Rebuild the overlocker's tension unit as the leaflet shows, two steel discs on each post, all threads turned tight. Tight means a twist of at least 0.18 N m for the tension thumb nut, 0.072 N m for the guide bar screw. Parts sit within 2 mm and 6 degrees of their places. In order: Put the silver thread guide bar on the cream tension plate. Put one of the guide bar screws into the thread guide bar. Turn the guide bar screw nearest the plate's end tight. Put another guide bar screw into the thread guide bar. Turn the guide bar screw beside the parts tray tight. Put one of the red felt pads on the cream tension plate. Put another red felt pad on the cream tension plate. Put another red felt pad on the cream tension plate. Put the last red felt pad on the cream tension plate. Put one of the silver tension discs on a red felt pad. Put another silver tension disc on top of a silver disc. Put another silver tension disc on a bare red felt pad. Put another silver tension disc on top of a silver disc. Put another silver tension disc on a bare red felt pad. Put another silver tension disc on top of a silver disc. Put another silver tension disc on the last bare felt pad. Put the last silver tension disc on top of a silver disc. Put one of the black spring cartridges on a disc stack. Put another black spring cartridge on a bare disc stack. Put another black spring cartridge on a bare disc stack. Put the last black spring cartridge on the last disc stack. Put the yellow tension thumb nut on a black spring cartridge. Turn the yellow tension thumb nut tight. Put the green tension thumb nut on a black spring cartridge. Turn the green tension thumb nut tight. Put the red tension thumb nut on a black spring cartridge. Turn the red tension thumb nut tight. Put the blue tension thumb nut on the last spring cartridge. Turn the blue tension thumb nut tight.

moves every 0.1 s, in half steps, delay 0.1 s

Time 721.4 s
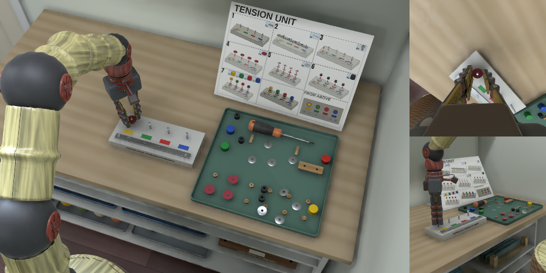C555 R441767459500600500585500552026e430635374

R500502496
R500506496
R500508496
R502508496
R502508496
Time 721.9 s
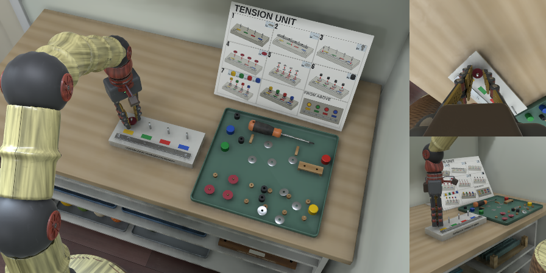C555 R441769459500600500585500552026e430636374

R502508496
R500508496
R500504496
hold
hold
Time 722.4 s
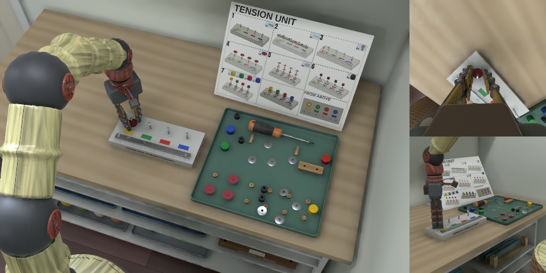C555 R441771459500600500585500552026e430637375

hold
R502498498500500500510
hold
hold
hold
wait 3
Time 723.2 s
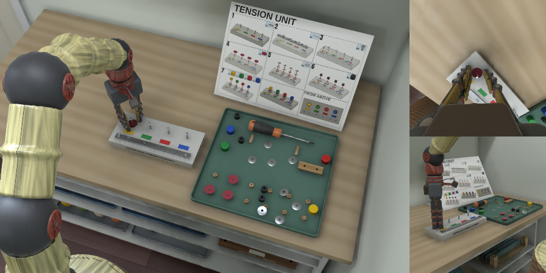C555 R441771459500600500585500552036e430637376

hold
R500488496
R500468496
R505450492500498500500
R520442476500492500500
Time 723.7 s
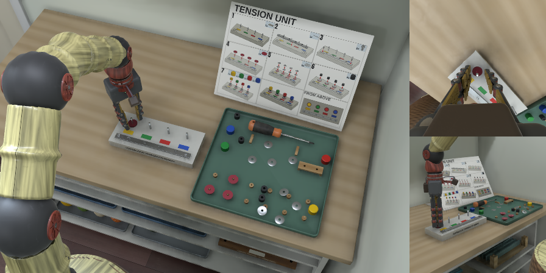C555 R441768458500600500585500552036e430636374

R539454459500486500503
R558474442500482500500
R571492429500480500500
R575498426500480500500
R575498426500480500500
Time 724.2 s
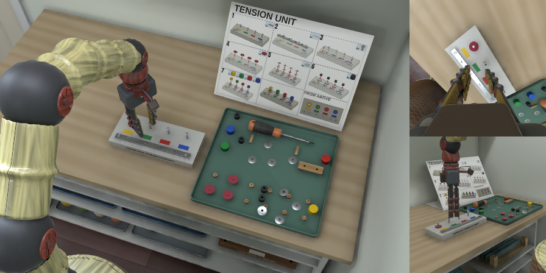C555 R455760444500600500576500565040e434629363

R575498426498478498500
R575496424498478498500
R575496426500478498500
R575498426500478498500
R575498426500478498500
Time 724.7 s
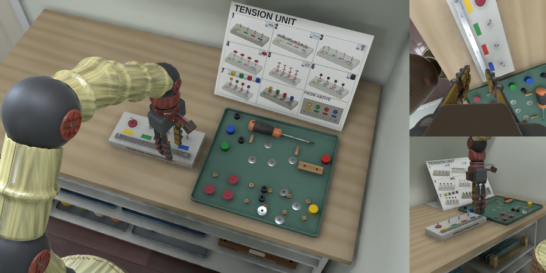C555 R476760425499600501561500579039e440625351

R573498427498480498500
R571500429498480498500
R565506435500482498500
R554518446500484498500
R541528459498486498500
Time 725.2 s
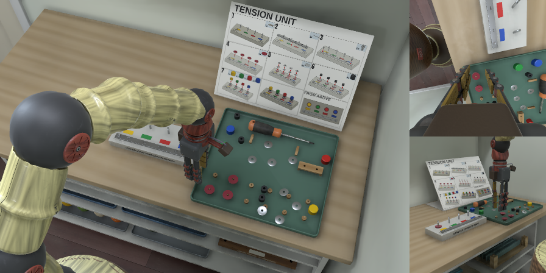C555 R494762406499600501546500589039e445623343

R526536474498488498500
R513534487500492498500
R504526494500496498500
R500514498
hold
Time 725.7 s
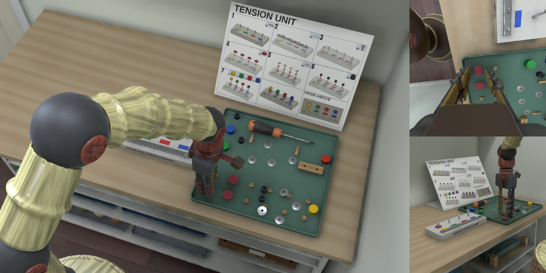C555 R499770402500600500538500592039e450626345

R500498498
hold
hold
R502510498
R502522500
R500522500
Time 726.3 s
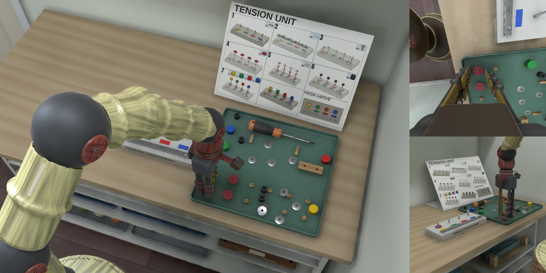C555 R499772402500600500539500592039e451627346

R500514498
R500504496
hold
hold
R500498498500500500482
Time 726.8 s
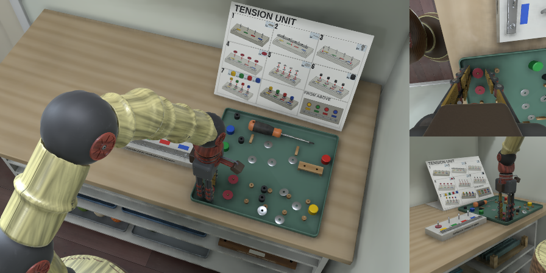C555 R500776402500600500539500592039e453629348

hold
hold
R500496498
hold
hold
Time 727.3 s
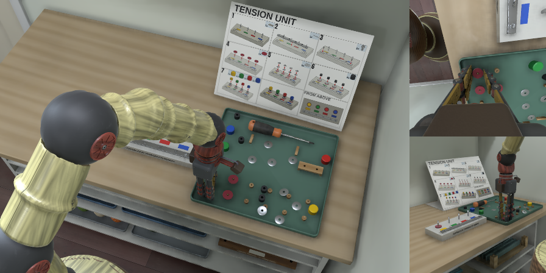C555 R500776402500600500539500592027e453629348

hold
hold
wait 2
R500478498
R500458498
R498436500500506500500
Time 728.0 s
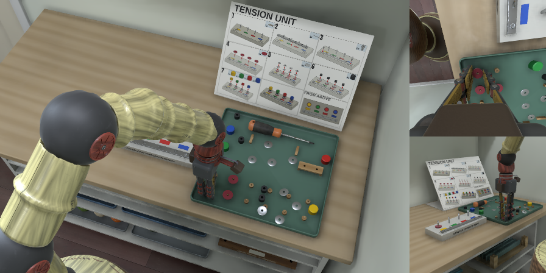C555 R500774402500600500539500592026e452628347

R490430505500514500500
R470448532500520500500
R448476560498522502500
R437494575498524502500
R433498577500524502500
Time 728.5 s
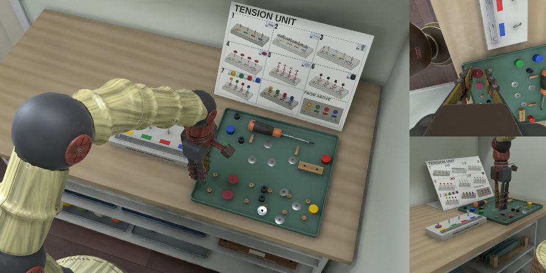C555 R493761409501600500551500586026e446624344

R431498573502524502500
R433496573502524502500
R433498573502526502500
R435498575502526502500
R437498571502524502500
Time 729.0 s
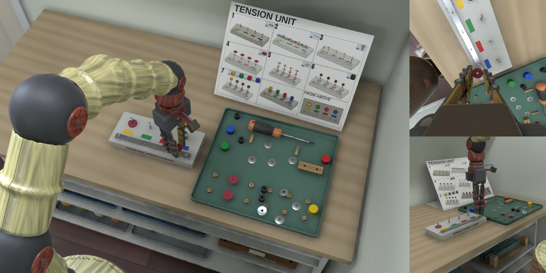C555 R475761430501600499569500572026e441626355

R441498566502522502500
R448498560502518502500
R456498551502516502500
R463500541502514502500
R470500530502512502500
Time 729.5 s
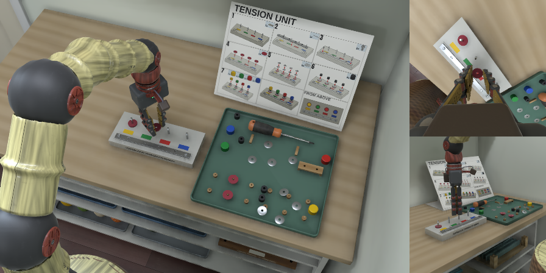C555 R460761448500600499582500557026e437630365

R481504519
R491504511
R496502502
R498498498
hold
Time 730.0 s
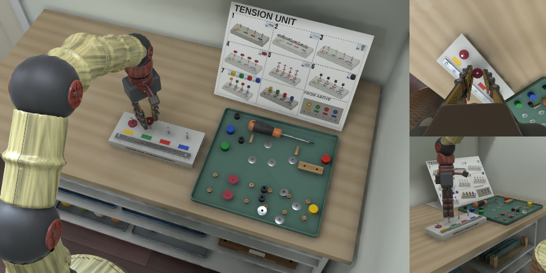C555 R455763454499600500585500553026e435632369

hold
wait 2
R502498498
R502500498
R502502496
R502506496
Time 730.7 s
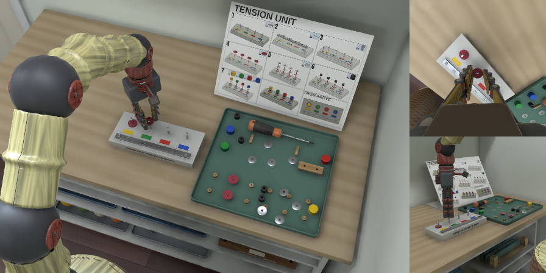C555 R455763454499600500585500553026e435633369

R502508496
R500508496
R498508496
R500506496
R504500498
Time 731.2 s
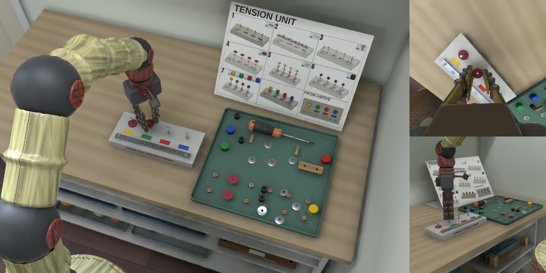C555 R455766453499600500585500553026e436634370

R502498500
hold
R500496496
R502496494
R502498494
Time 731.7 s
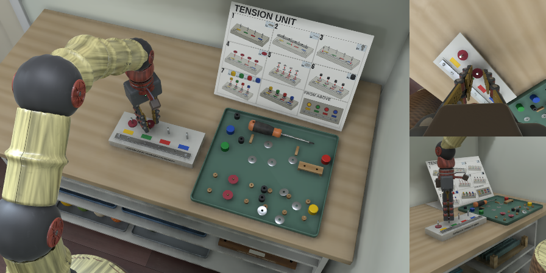C555 R455767454499600500585501553026e436634371

R502500496
R500504498
R500506498
R500512496
R502516496
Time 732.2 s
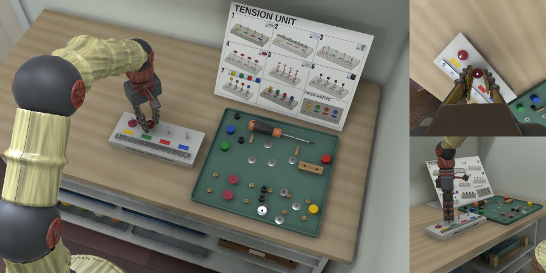C555 R455767453499600500585500553026e436634371

R500498498
hold
hold
hold
hold
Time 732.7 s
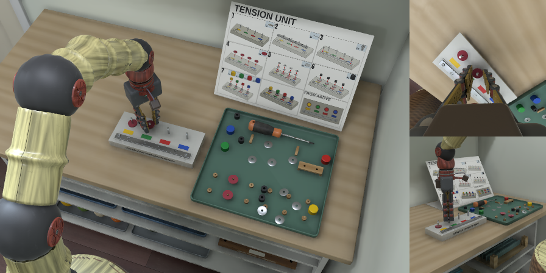C555 R455768454499600500585501553026e436634371

hold
R502498496
R502502496
R502508496
R502510494
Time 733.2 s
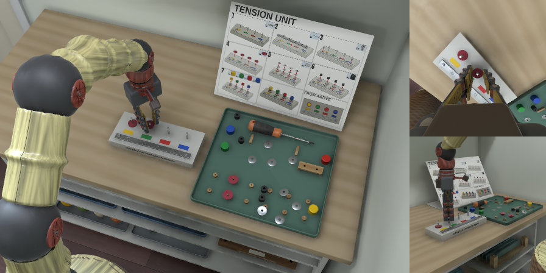C555 R455767453499600500585500553026e436634371

R502510494
R502510494
R502510494
R502506494
R502502494
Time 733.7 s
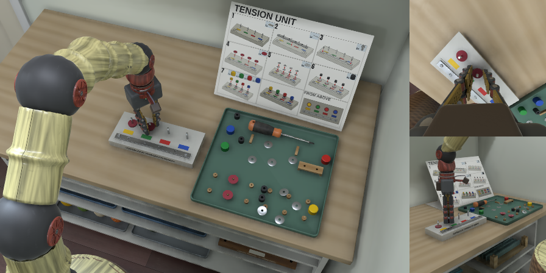C555 R455770453499600501585500553026e436635372

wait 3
R502502494
R500504494
R500504494
R500504494
hold
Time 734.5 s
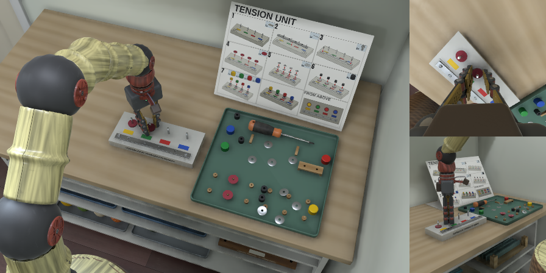C555 R455771453499600501585500553026e436636373

hold
R500496498500500500500
hold
hold
hold
R500496498500500500510
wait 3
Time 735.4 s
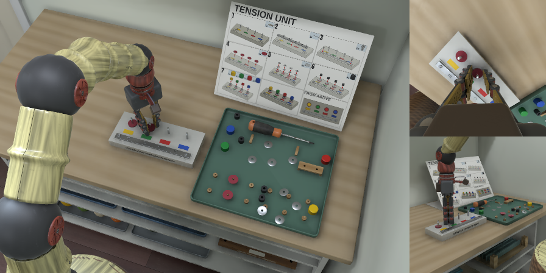C555 R455771454500600500585500553027e436636373

hold
hold
R502496496
R502480494
R501458492
R517446483500502500500
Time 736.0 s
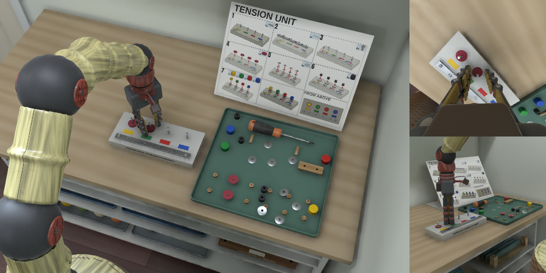C555 R455770453500600500585500553036e436635372

R538448469500506500503
R565468453500508500500
R582486442500510500500
R588498436498512498500
R590496437498512498500
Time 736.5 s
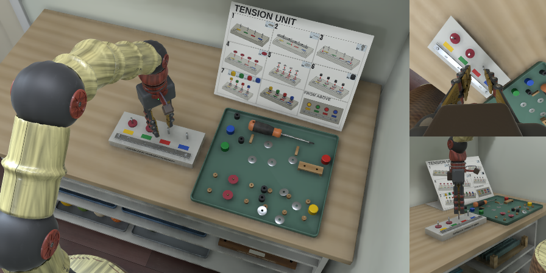C555 R468761444499600501588500548036e440629362

R588498436500510498500
R590498435500510498500
R590496435498510498500
R590498435498512498500
R588500436500512498500
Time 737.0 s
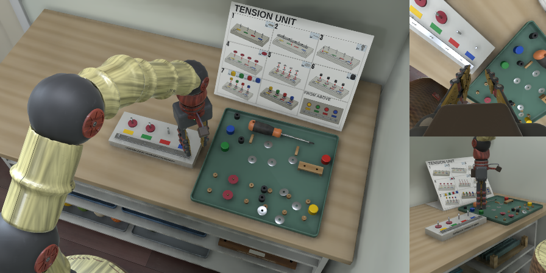C555 R492760427500600500592500539039e448628355

R584502438500510498500
R574510444498508498500
R561522455498508498500
R542534469500506498500
R523538482500506498500
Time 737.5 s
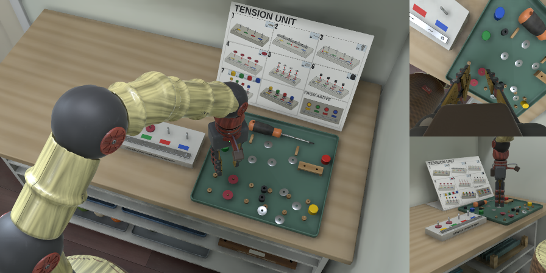C555 R514763412500600500595500530039e457629350

R509530491
R502522496
R500510498
hold
hold
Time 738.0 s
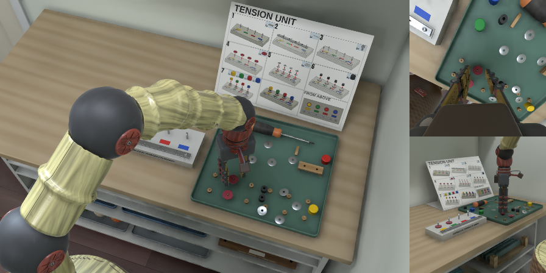C555 R517771409500600500596500528039e461632352

hold
hold
R500510498
R498522498
R498522498
R500512500
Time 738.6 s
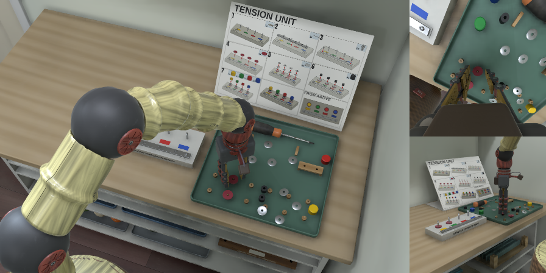C555 R517774409500600500596500528039e462633353

R500504498
hold
hold
R500496498500500500482
hold
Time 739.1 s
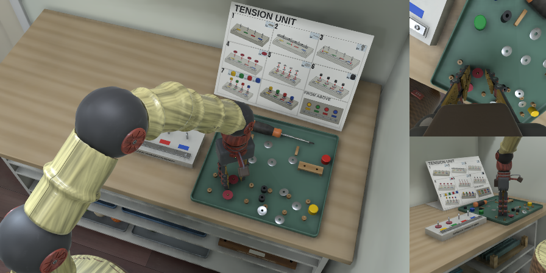C555 R517776410501600500596500528039e463634354

hold
hold
hold
hold
hold
hold
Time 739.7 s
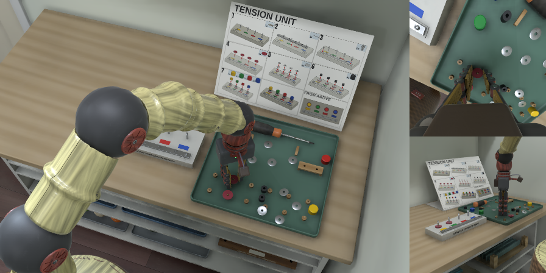C555 R517776410500600500596500528026e463634354

hold
hold
R498476500
R490456505
R468450522
R443458542
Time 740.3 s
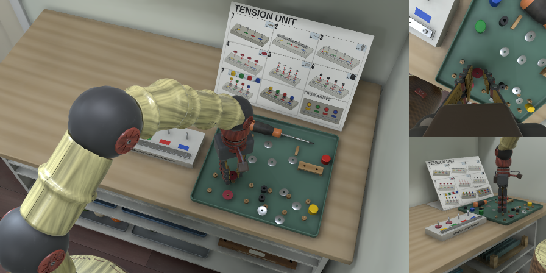C555 R515770411501600500596499527026e461632353

R426464557
R420468564
R417474566
R417482566
R417490566
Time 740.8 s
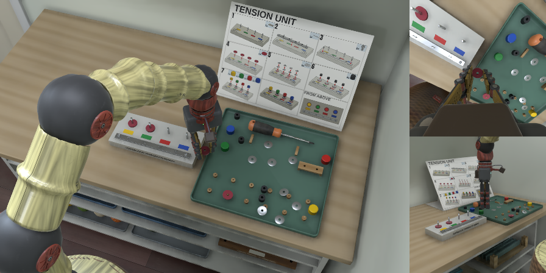C555 R495762428502600499596499527026e450629356

R420494564
R428496557
R435498549
R449500540
R460502529
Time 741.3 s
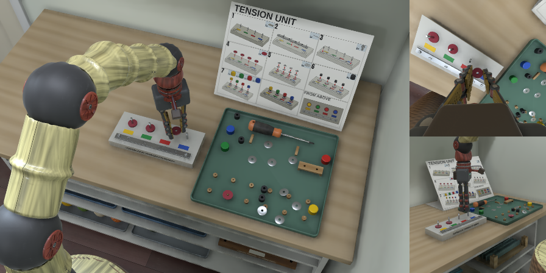C555 R474762444501600499596499528026e443631363

R473504520
R485506511
R494504502
hold
hold
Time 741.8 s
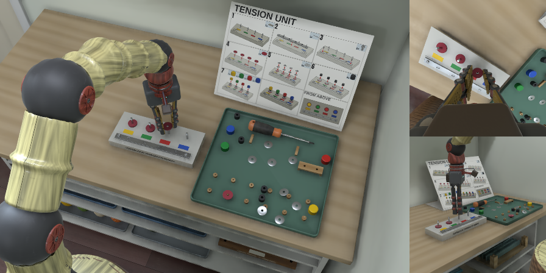C555 R469764449501600500596499528026e441632367

R500496498
hold
R500498496
R502500494
R502502494
R502504496
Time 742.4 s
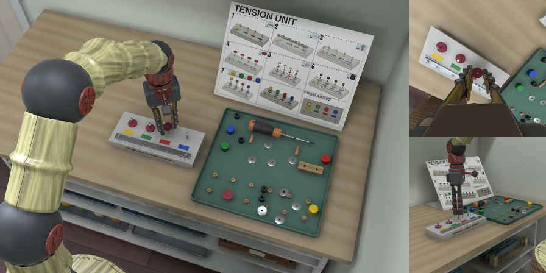C555 R469764448501600500596499528026e441632367

R500508498
R498508498
R498508496
R500504496
R504502496
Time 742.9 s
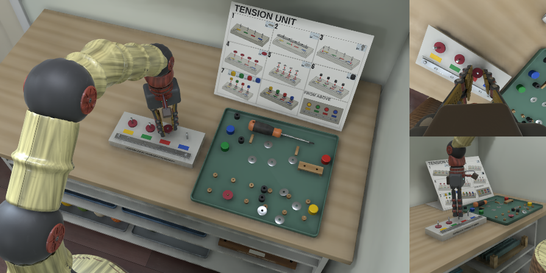C555 R469766448501600500596499528026e441633368

R502500498
hold
R500498496
R500498494
hold
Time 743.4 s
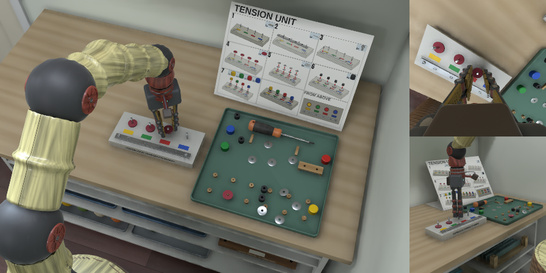C555 R469767448501600500596499528026e441634368

R500498496
R500502496
R500506496
R500510496
R500510496
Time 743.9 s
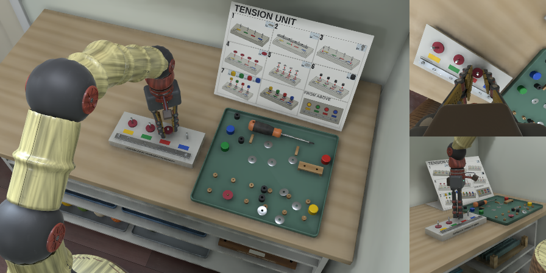C555 R469768448501600500596499528026e441634369

R500510496
R500508496
R500506496
R500504496
hold
